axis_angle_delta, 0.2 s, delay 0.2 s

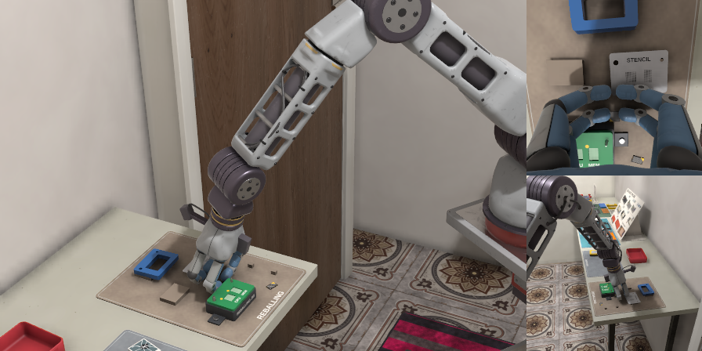R 907 -170 4, 15 -23 -96, -82 -57 1, 5, tips 18 -11 129, 18 10 129, -18 13 130, -18 -13 130. Camera 1392 1053 970, -38 -78 -49, -89 46 -4

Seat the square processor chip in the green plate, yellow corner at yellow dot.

position: 0.0 0.0 0.9; gripper: 0.5; thumb: 0.0 0.0 0.0; index: 0.0 0.0 0.0; middle: 0.0 -0.3 -0.1; ring: 0.0 0.4 -0.2
